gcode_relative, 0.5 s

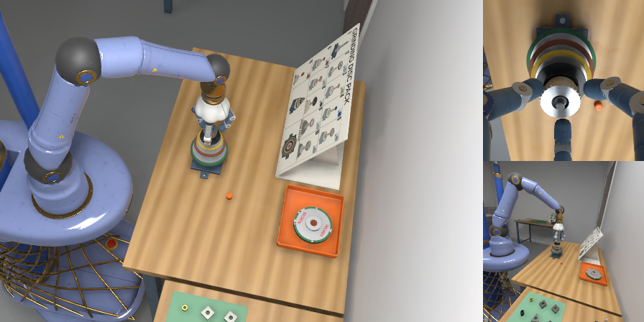R 414 236 156, 0 0 -100, 88 -48 0, 45, tips 0 -30 146, 25 15 146, -27 15 146. Base. Camera 559 -595 1402, -3 52 -86, 98 19 8

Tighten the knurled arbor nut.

G91 G1 X0.1 Y0.3 Z-0.4 A0.0 B-0.1 C58.1 S45.8
M100 (thumb) 0.0 -1.2 0.7
M100 (middle) 0.0 1.0 -0.1
